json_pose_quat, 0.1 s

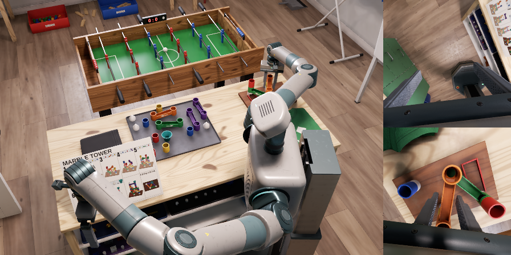R -88 -895 101, 0 0 -100, 99 -15 0, 43. L 628 272 500, 0 0 -100, 0 -100 0, 128. Base. Camera 295 916 1610, 3 -70 -72, -100 -3 -2
{"right": {"position": [-0.088, -0.895, 0.101], "rotation": [0.001, -0.757, -0.654, -0.001], "gripper": 0.043}, "left": {"position": [0.628, 0.272, 0.500], "rotation": [0.000, -1.000, -0.001, 0.001], "gripper": 0.128}, "base": [0.000, 0.000, 0.000]}

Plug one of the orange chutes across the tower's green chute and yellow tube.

{"right": {"position": [-0.088, -0.896, 0.102], "rotation": [0.000, -0.757, -0.654, -0.001]}, "left": {"position": [0.628, 0.271, 0.501]}}
